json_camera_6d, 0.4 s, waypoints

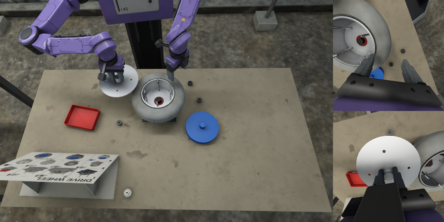R -220 -149 927, 4 43 90, 100 0 -5, 27. L 49 -176 924, 3 42 91, 67 -68 29, 76. Base. Camera 957, -3 -42 -91
{"right": {"position": [-0.220, -0.149, 0.927], "rotation": [0.022, -0.905, 0.425, 0.999, 0.002, -0.047], "gripper": 0.027}, "left": {"position": [0.049, -0.176, 0.924], "rotation": [-0.737, -0.602, 0.308, 0.675, -0.679, 0.289], "gripper": 0.076}, "base": [0.000, 0.000, 0.000]}

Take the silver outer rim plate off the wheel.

{"right": {"position": [-0.349, -0.154, 1.025], "rotation": [0.021, -0.907, 0.421, 0.999, 0.005, -0.041], "gripper": 0.017}, "left": {"position": [0.029, -0.167, 0.914], "rotation": [-0.694, -0.642, 0.325, 0.719, -0.641, 0.270], "gripper": 0.076}, "base": [0.000, 0.000, 0.000]}
